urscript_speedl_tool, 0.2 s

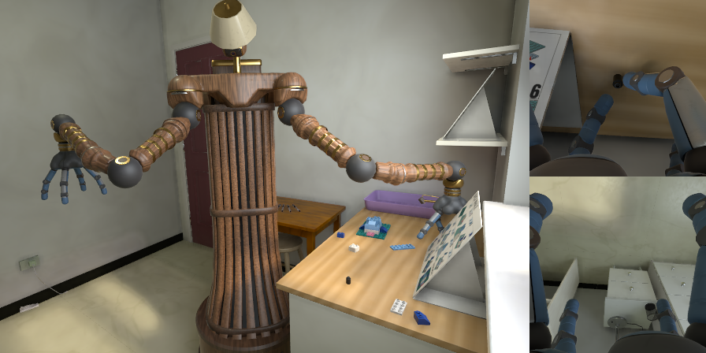R -800 279 1189, 0 100 0, 26 0 -97, 195, tips 0 -110 179, 109 0 179, 0 109 179, -109 0 179. L 763 522 1184, 0 100 0, -26 0 96, 27, tips 0 23 179, 146 0 157, 0 -23 179, -146 0 157. Base. Camera 566, -1 20 98, 100 4 0

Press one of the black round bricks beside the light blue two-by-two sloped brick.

speedl(in_tool([0.000, 0.000, 0.000, 0.00, 0.00, 0.00]), a=5) # right
rq_move(0) # right
set_thumb([0.000, 0.000, 0.000]) # right
set_index([0.000, 0.000, 0.000]) # right
set_middle([0.000, 0.000, 0.000]) # right
set_ring([0.000, 0.000, 0.000]) # right
speedl(in_tool([0.000, -0.002, 0.047, 0.00, 0.00, 0.00]), a=5) # left
rq_move(220) # left
set_thumb([0.000, 0.000, 0.000]) # left
set_index([0.000, 0.000, 0.000]) # left
set_middle([0.000, 0.000, 0.000]) # left
set_ring([0.000, 0.000, 0.000]) # left
set_base([0.000, 0.000, 0.00])
